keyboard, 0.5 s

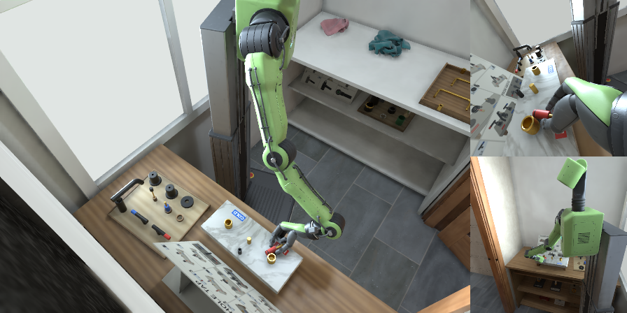R 105 1064 421, -58 62 -52, -51 22 83, 9, tips 15 30 124, 16 64 126, 6 43 74, -10 40 66. Camera 1160, -3 79 62, 100 3 0

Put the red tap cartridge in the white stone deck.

> x9 thumb 2 15 -5 index 3 -16 -6 middle 0 0 -3 ring 0 0 -2
